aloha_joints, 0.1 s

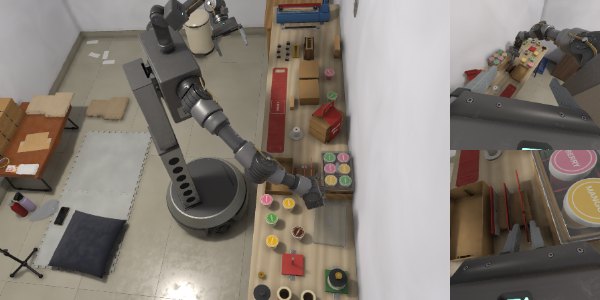R joints 41 69 -78 50 -39 53 -160, 430 -603 861, 36 61 -71, 86 -51 0, 21. L joints 101 14 -52 133 -61 1 -57, 311 -98 1378, -3 -87 -50, -99 10 -11, 110. Torso joints 847. Camera -107 -1326 2461, 13 57 -81, 91 -39 -13
[1.765, 0.252, -0.912, 2.317, -1.068, 0.013, -0.995, 1.00, 0.720, 1.212, -1.362, 0.867, -0.684, 0.918, -2.796, 0.19, 0.847]

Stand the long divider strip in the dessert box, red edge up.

[1.765, 0.252, -0.912, 2.317, -1.068, 0.013, -0.995, 1.00, 0.723, 1.210, -1.365, 0.862, -0.686, 0.922, -2.798, 0.00, 0.847]
